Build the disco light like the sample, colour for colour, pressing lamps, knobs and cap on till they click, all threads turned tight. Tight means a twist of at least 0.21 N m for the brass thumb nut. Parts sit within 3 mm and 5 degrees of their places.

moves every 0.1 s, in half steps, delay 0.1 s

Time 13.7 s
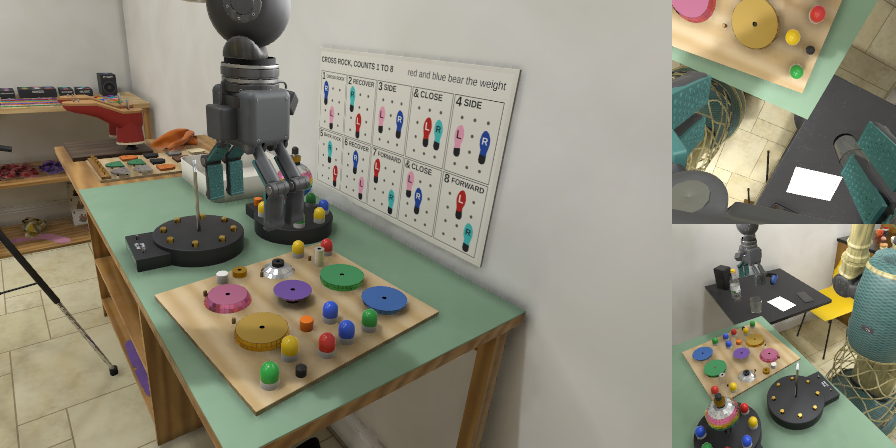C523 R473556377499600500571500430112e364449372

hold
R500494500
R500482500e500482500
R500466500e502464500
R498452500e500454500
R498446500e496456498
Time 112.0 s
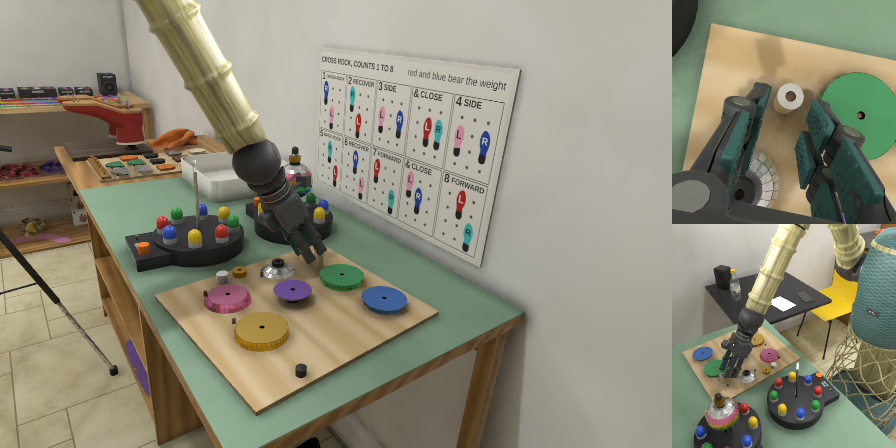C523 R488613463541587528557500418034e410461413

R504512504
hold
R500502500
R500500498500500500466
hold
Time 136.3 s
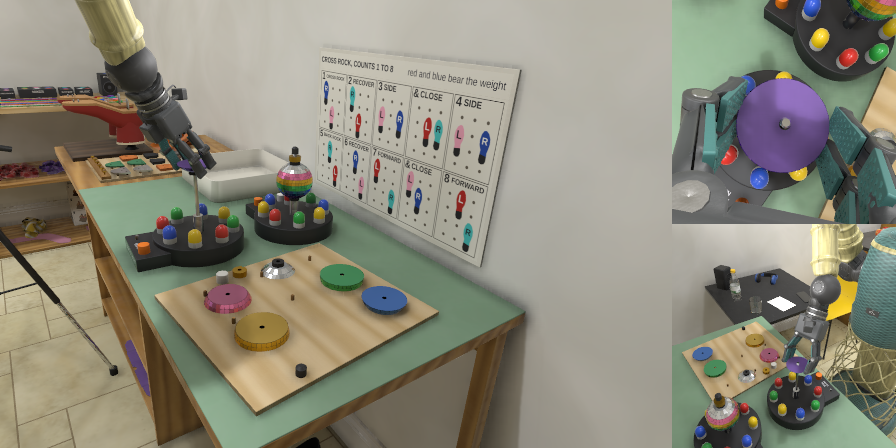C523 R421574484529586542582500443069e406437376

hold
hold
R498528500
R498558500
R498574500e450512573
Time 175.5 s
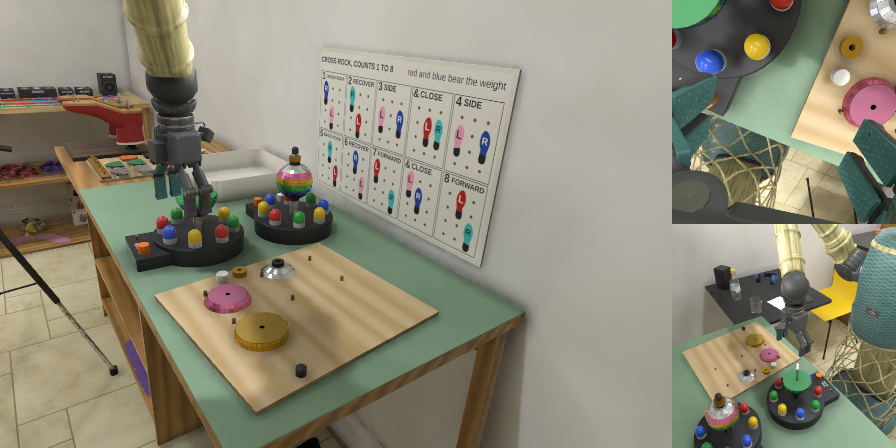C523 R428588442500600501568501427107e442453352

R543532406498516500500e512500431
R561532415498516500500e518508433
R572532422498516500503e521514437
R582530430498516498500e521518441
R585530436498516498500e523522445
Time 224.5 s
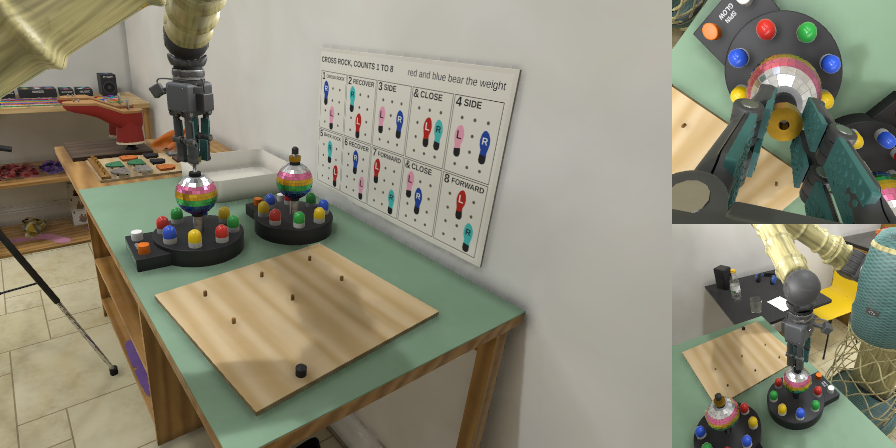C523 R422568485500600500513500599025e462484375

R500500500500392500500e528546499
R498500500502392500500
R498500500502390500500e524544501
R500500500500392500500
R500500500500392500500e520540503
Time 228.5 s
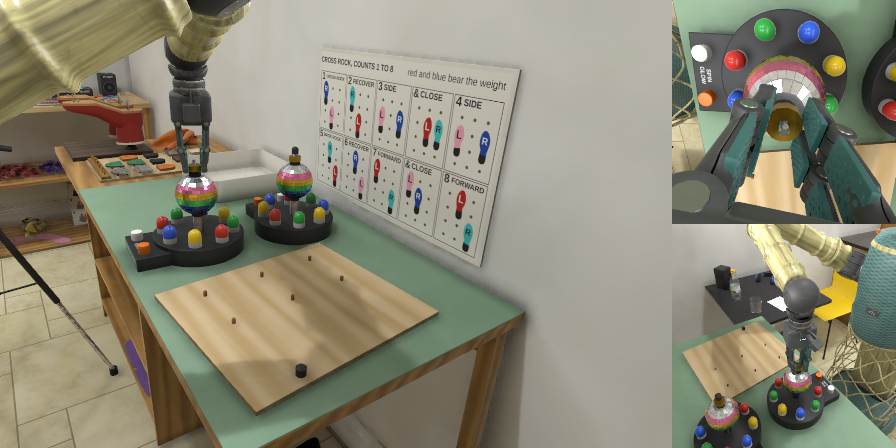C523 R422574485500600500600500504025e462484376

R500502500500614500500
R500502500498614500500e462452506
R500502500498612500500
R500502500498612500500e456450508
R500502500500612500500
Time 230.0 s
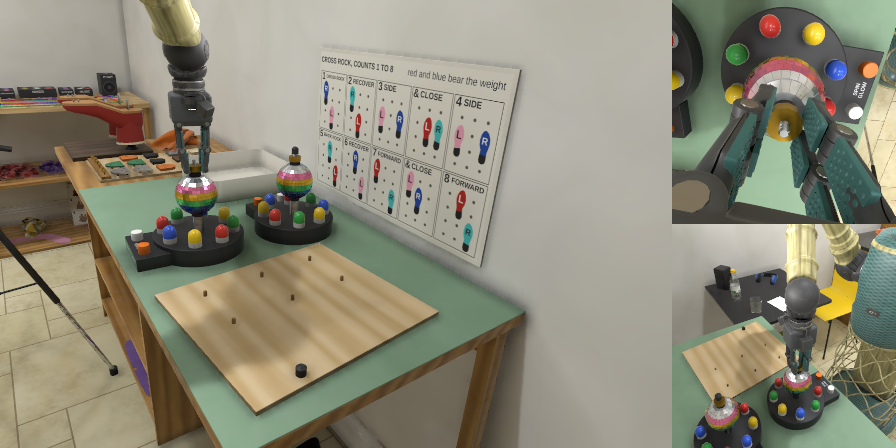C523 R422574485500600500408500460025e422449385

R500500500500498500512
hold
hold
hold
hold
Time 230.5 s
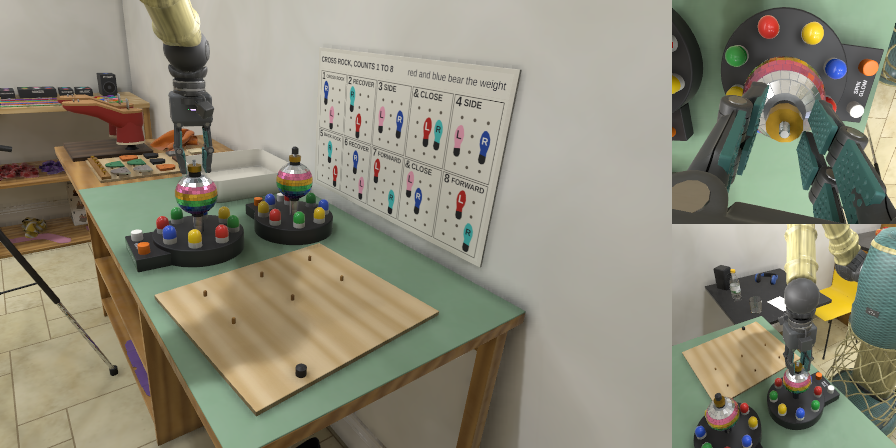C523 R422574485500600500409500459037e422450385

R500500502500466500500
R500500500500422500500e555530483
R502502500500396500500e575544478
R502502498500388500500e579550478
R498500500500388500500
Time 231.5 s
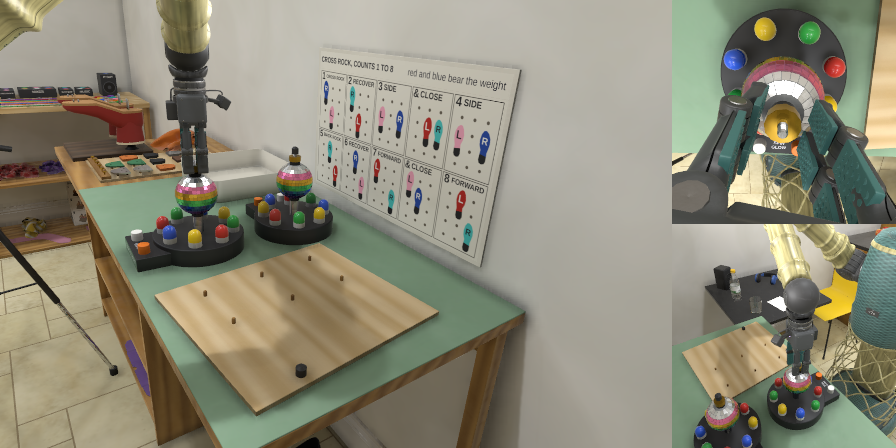C523 R422574485500600500563500422037e452472377

R498500500500388500500
R500502500500388500500e542552494
R500500500500386500500
R498500500500386500500e534550496
R498500500500390500500
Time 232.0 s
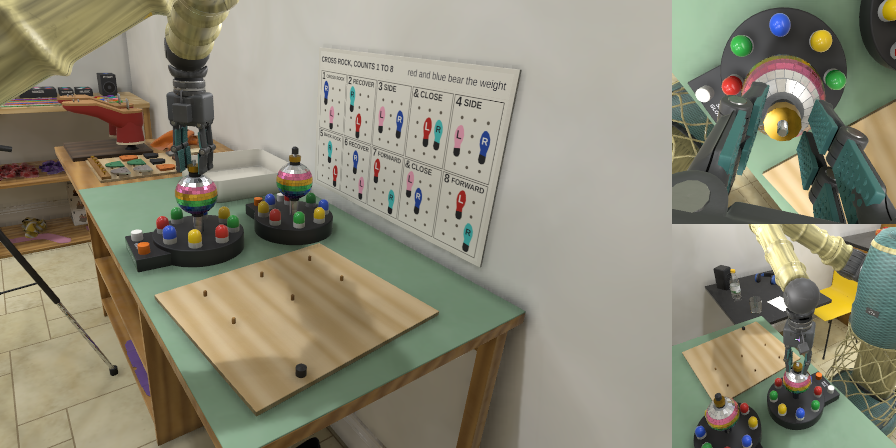C523 R422574485500600500599500516037e462485376

R500502500500392500500e528546499
R500500502500392500500
R498500500500392500500e524542499
R498500500502394500500
R500500500500394500500e520540499
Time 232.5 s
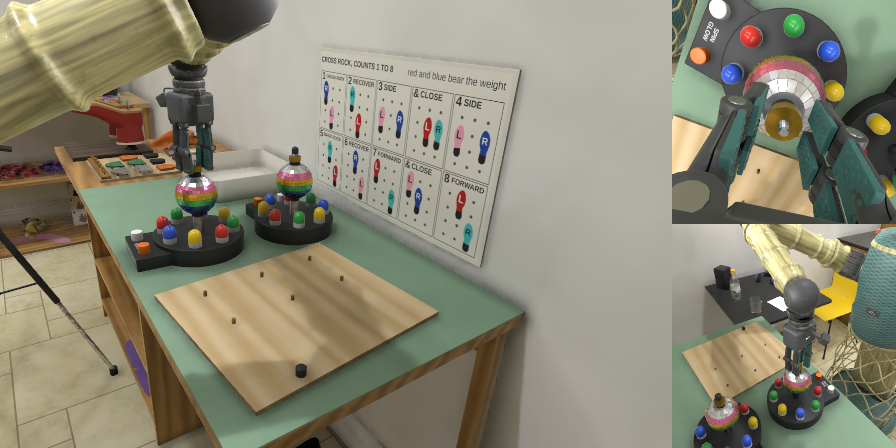C523 R422574485500600500549500587037e469496376

R500500500500394500500
R498500500500392500500e516538503
R498500500500392500500
R500500500500394500500e514534503
R500500500500394500500
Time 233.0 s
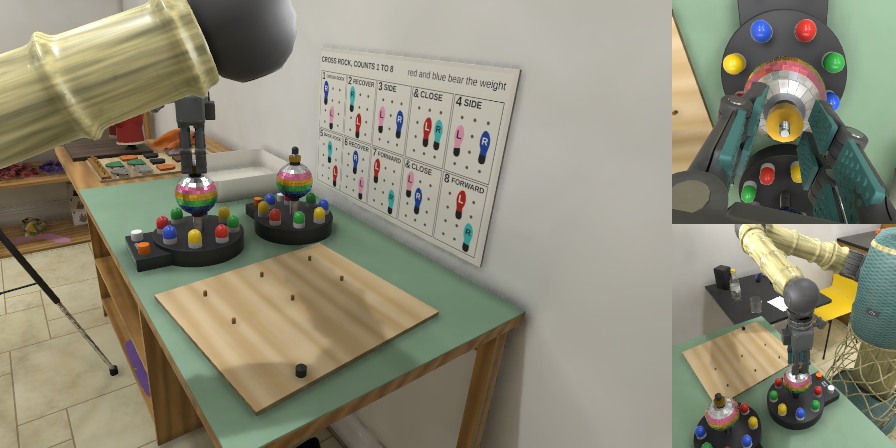C523 R422574485500600500454500589037e473505376

R498500500502392500500e512534503
R498500500502392500500
R500500500500394500500e510532503
R500500502500394500500
R500502502500392500500e508530504
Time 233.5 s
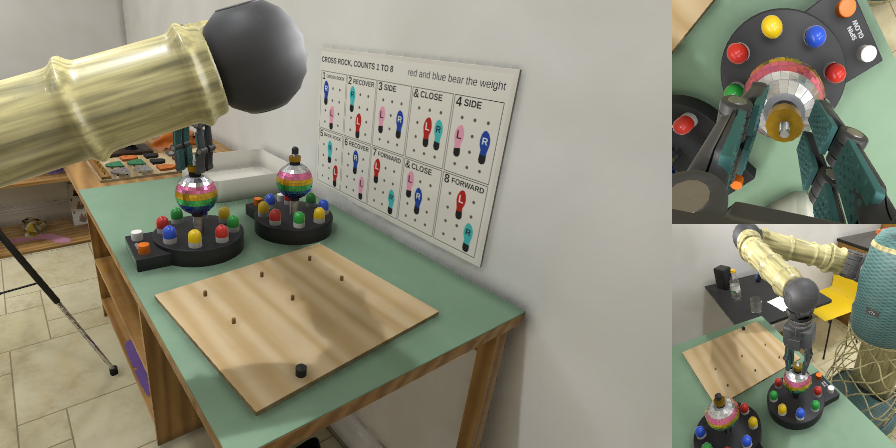C523 R422574485500600500400500500037e475513377

R500500500500398500500e508528502
R500500498500434500500
R498500500500474500500
hold
R498498500500500500485
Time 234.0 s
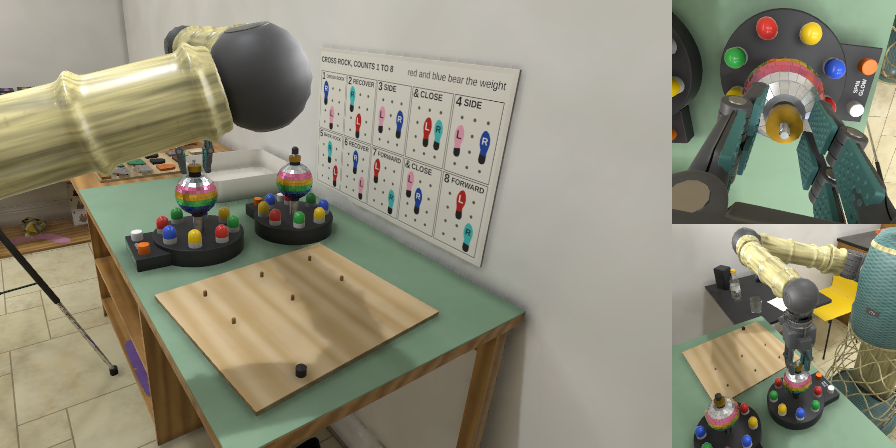C523 R422574485500600500408500461037e476517377

hold
R500500500
hold
R500500500500506500500
R500500500500540500496e498494500
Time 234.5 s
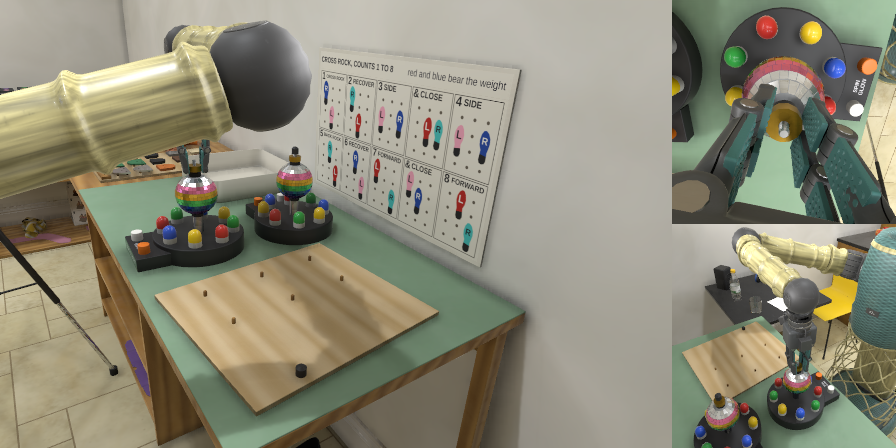C523 R422574485500600500407500462025e476517377

R500500500500578500500
R500500500500600500500e494476496
R500500500498604500500
R500500500498604500500e492474500
R500500500498606500500
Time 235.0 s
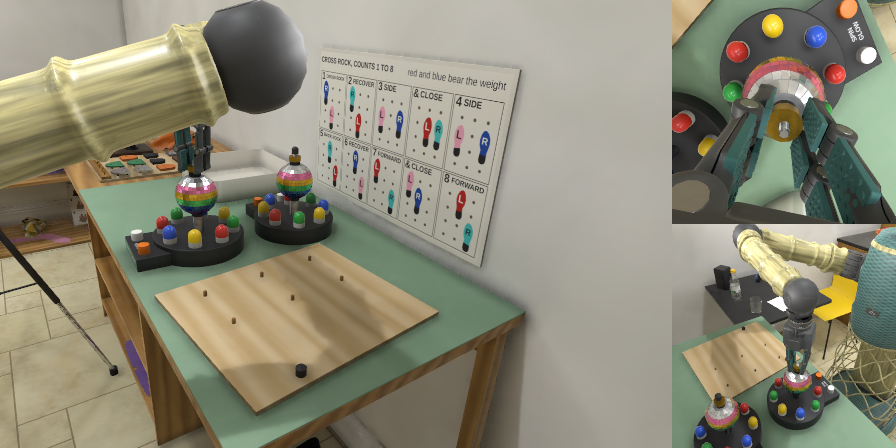C523 R422574485500600500411500545025e475511377

R500500500500606500500e490472497
R500500500500604498500e490472497
R500500500498604498500
R500500500498606500500e486466499
R500500500500606500500e488472497
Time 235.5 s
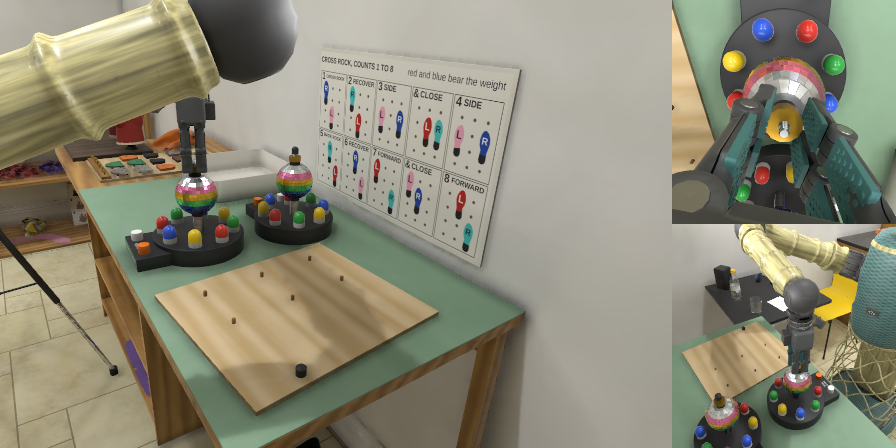C523 R422574485500600500497500600025e472502376

R500500500500604500500
R500500500498606500500e484464499
R500500500498608500500
R500500500498610500500e480462501
R500498500498610500500
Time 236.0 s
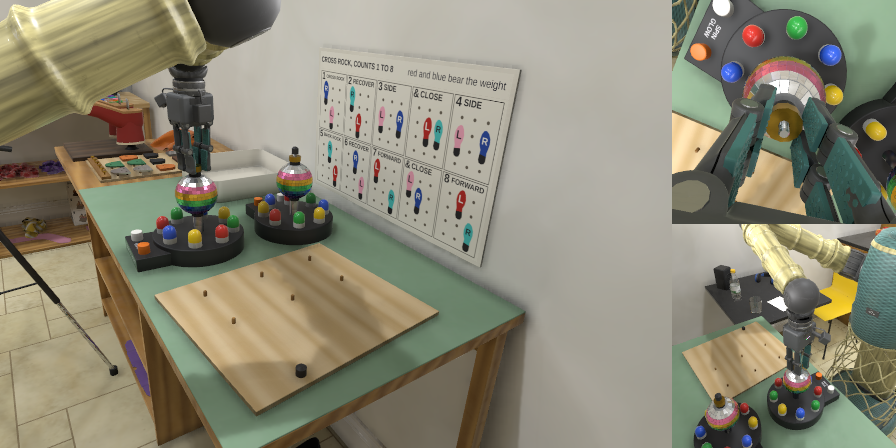C523 R422574485500600500576500565025e467493376

R500498500498610500500e476458501
R500498500500610500500
R500498500500610500500e472456501
R500498500498610500500
R500498500498610500500e466454504
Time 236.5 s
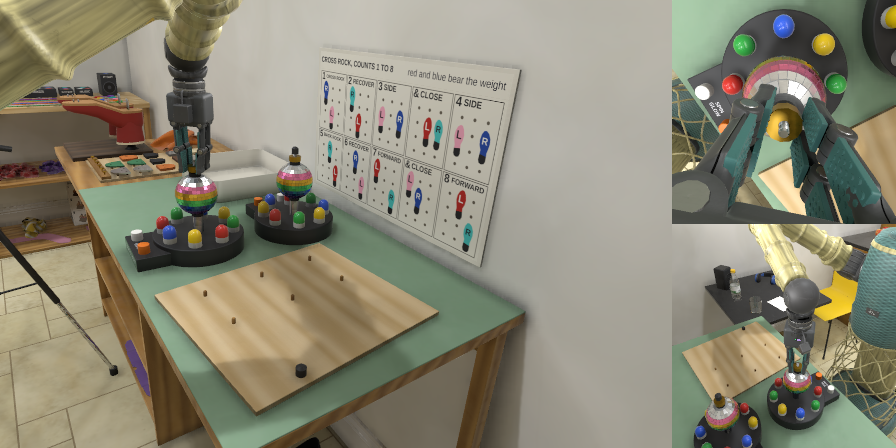C523 R422574485500600500592500460025e460481376

R500498500498610500500
R500498500500610500500e460452506
R500498500500610500500
R500498500498610500500e449448509
R500498500498610500500e447448511
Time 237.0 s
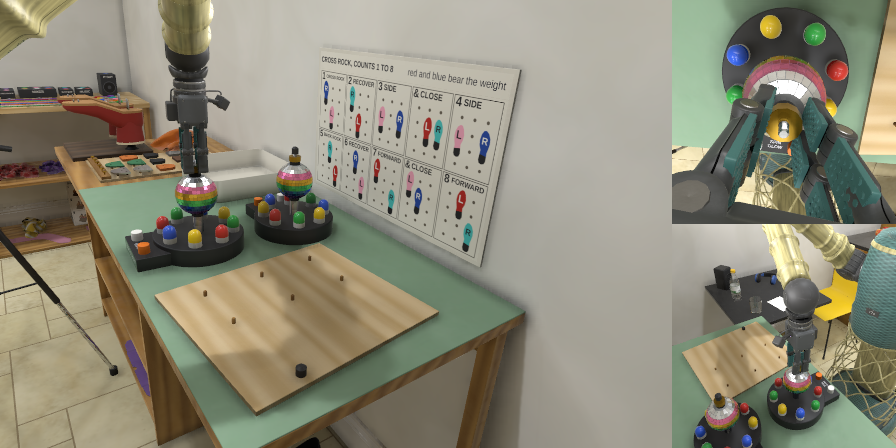C523 R422574485499600500524500403025e448468378

R500498500498612498500e441448513
R500498500498612498500
R500498500500610500500e429448516
R500498502500608500500e427450518
R500498502498610498500e421452522
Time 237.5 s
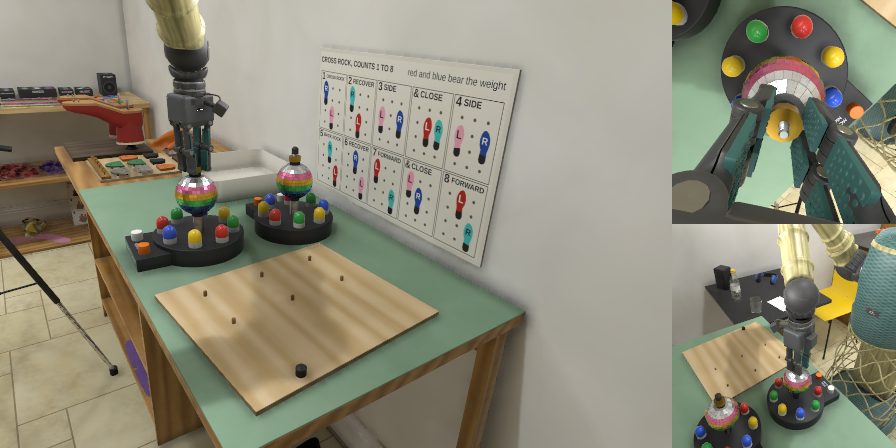C523 R422574485499600500429500429025e432455382

R500496502498610498500
R500498502498602498500
R500498500500582498500e378452540
R500498500500566498500e343454554
R500498500498560498500e328466563
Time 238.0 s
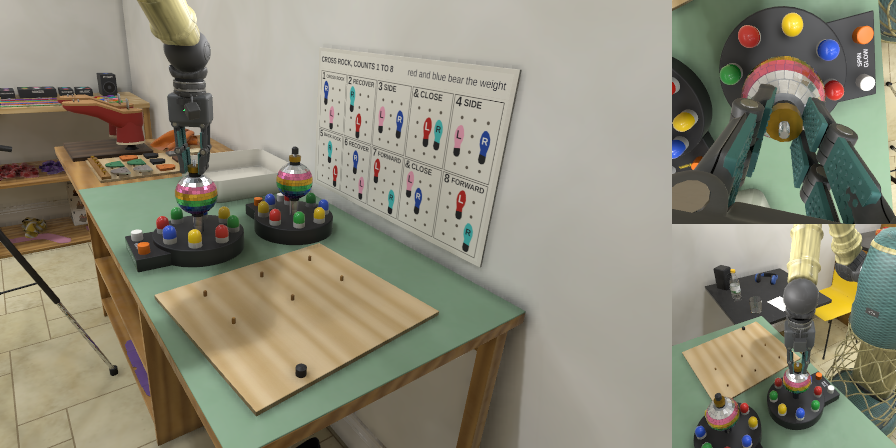C523 R422574485499600500400499506025e403443392

R500496502498544498500e367484551
R500496502500520496500
hold
hold
R500496502500498500512
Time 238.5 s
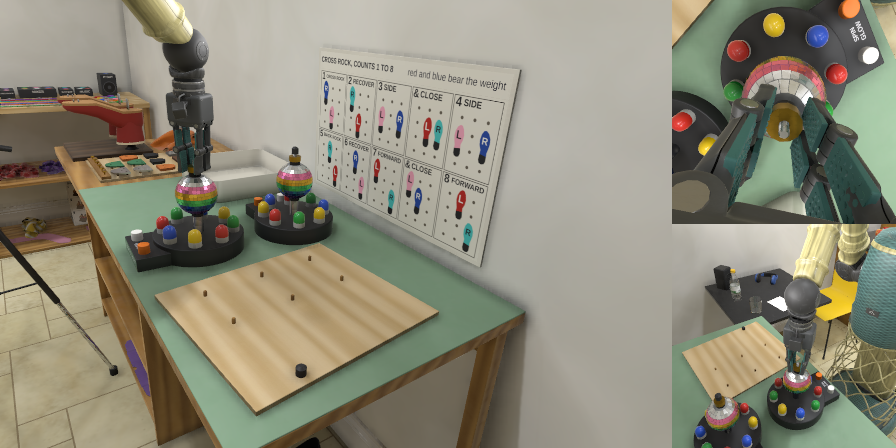C523 R422574485500600500404500527025e386441399

hold
hold
hold
R500502498500488500500
R500502498500448500500
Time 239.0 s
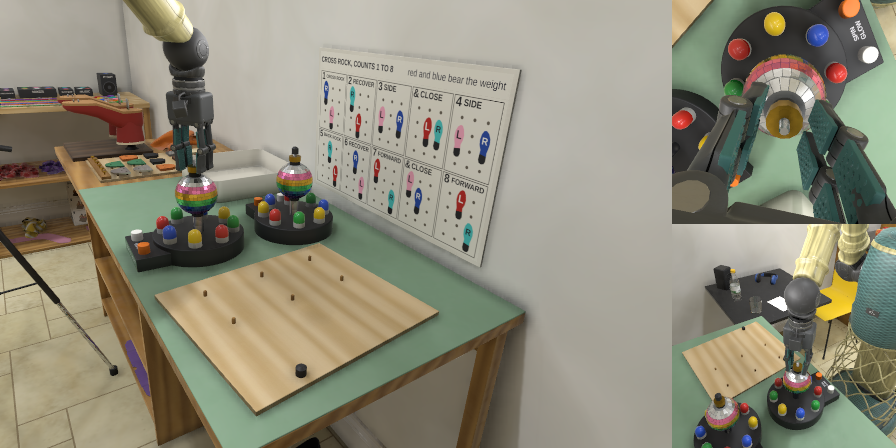C523 R422574485500600500402500519037e387441398

R500500500500410500500e576506470
R500500500500390500500
R500500500500388500500e598518463
R498500500500388500500
R500500500500388500500e596530467
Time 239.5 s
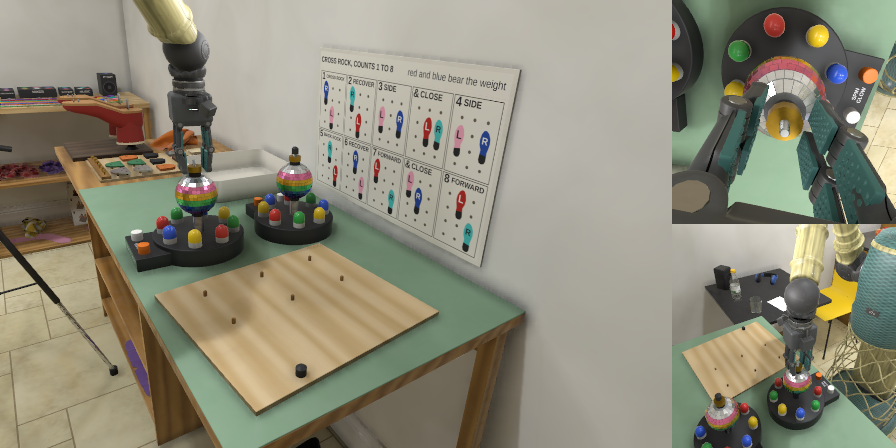C523 R422574485500600500432500426037e409445389

R500500500500388500500
R500500500500388500500e590540473
R500500500500388500500
R500500500500390500500e583548476
R498500500500390500500
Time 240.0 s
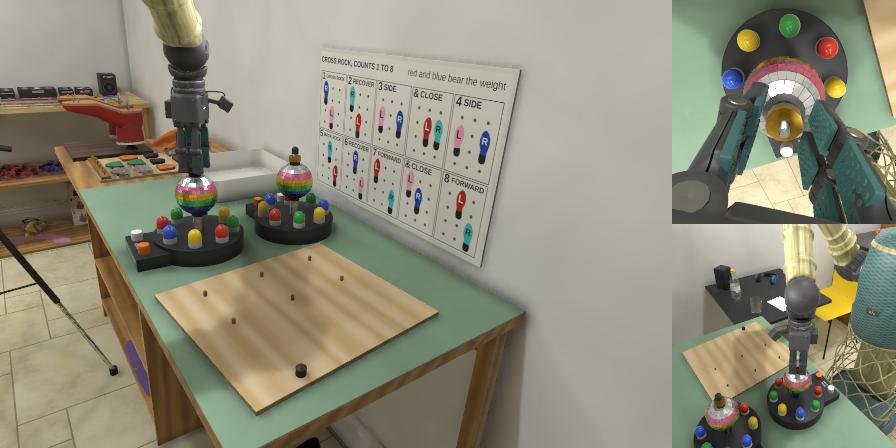C523 R422574485500600500529500404037e432455382

R500502500500388500500e573554482
R498502500500388500500
R500500500500388500500e565556485
R498500500500388500500
R500502500500388500500e555556491
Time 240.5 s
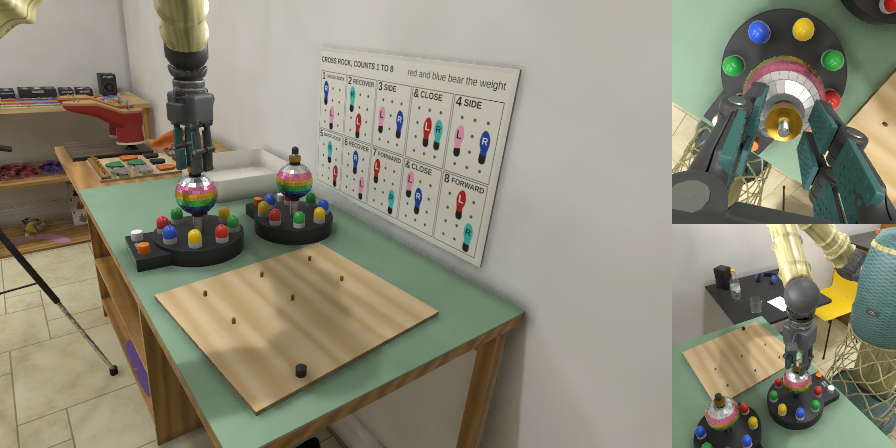C523 R422574485500600500597500477037e450469378

R500502500500388500500
R500500500500388500500e544552492
R498500500500388500500
R498500500500388500500e536550496
R500500500500390500500
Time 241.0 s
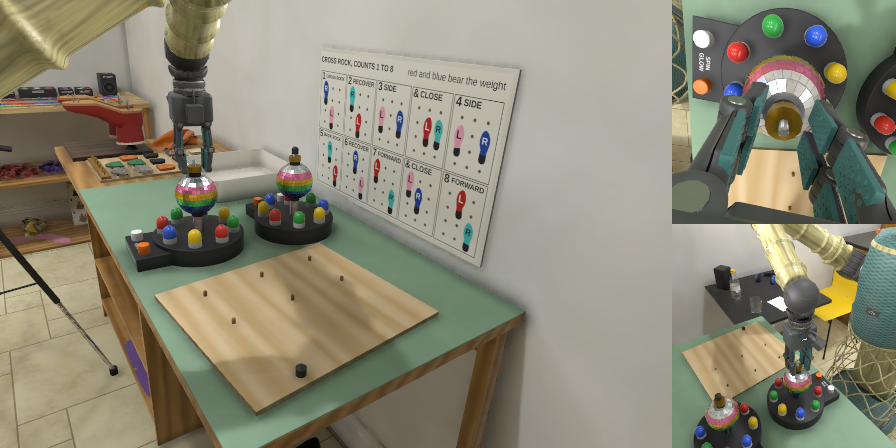C523 R422574485500600500569500572037e461483376

R500500500500392500500e530546498
R498500500500394500500
R498502500500392500500e526544499
R498502500500392500500
R500500500502392500500e520540499
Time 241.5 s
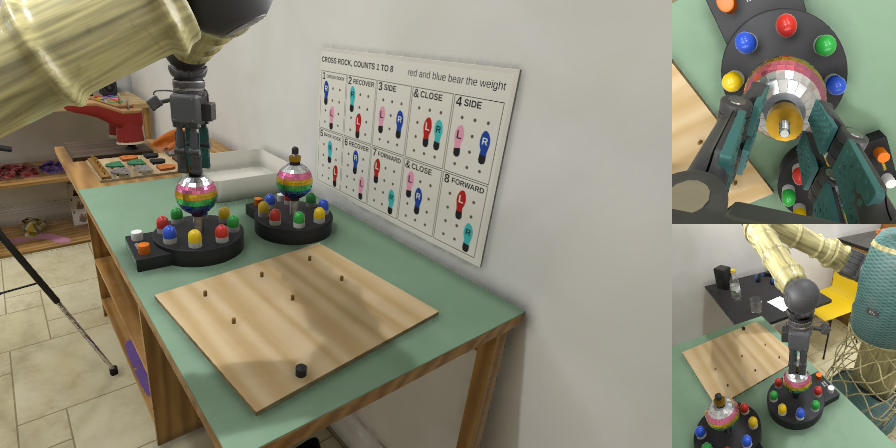C523 R422574485500600499486501599037e468494376

R500498500502394500500
R500500500500394500500e518540501
R500500500500392500500
R500502500500392500500e516536501
R498500500500420500500
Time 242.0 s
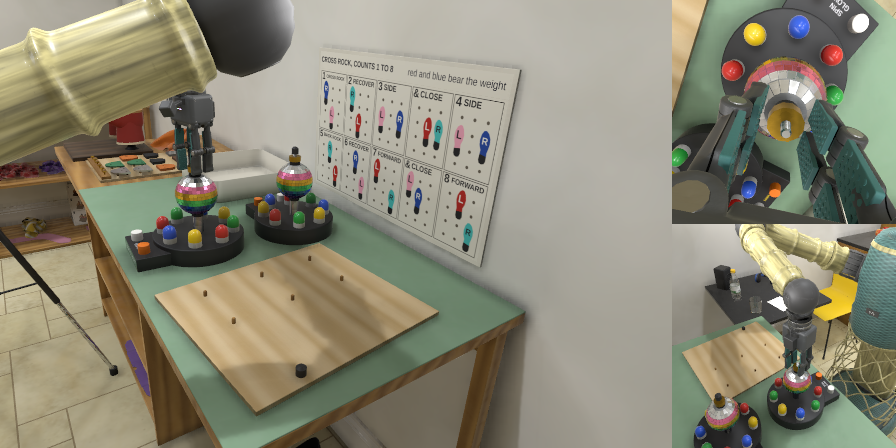C523 R422574485500600500409500542037e472504376

R498502500500464500500
R498500502
R498500500500500500485
R500500500
hold
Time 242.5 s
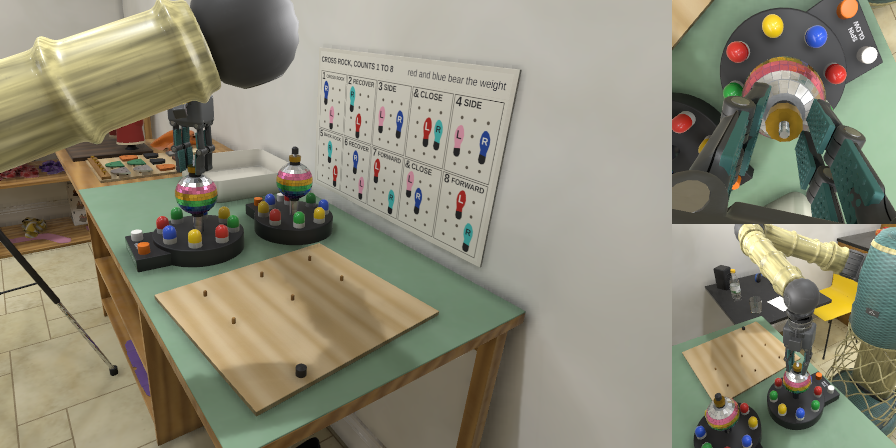C523 R422574485500600500404500527025e473505376

hold
hold
R500500500500528500496e498496500
R500500500500570500500
R500500500500598500500e488470497
R500500500498606500500e486468499
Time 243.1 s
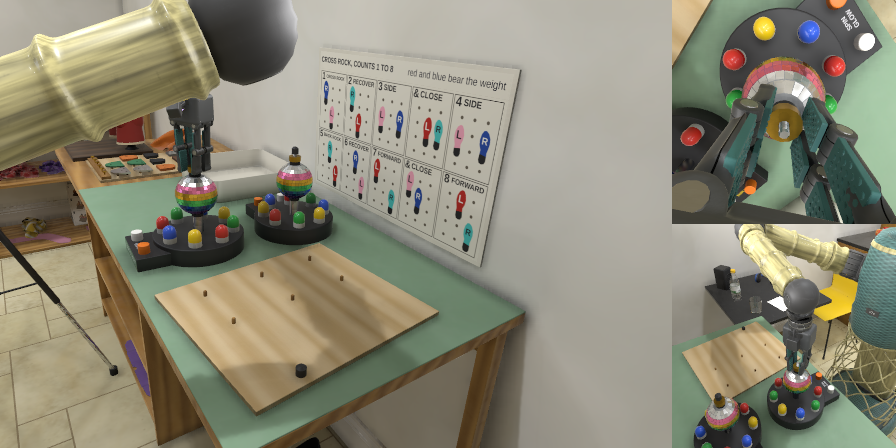C523 R422574485500600500424500565025e471502376

R500500500498608500500e484466499
R500500500498608500500
R500498500500608498500e480460499
R500498500498608498500
R500498500498606500500e478460501
